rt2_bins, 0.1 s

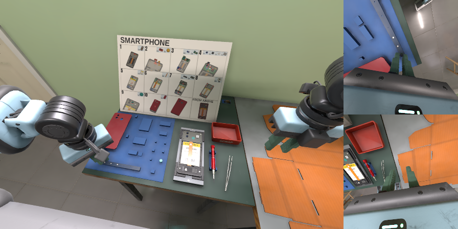R 436 -242 118, 0 0 -100, -1 -100 0, 30. L 366 262 21, 0 0 -100, -77 64 0, 9. Base. Head 9 49. Camera 222 12 443, 65 10 -75, 15 -99 0

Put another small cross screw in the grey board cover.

0 128 128 128 128 128 128 186 128 128 128 128 128 128 240 128 128 128 128 128
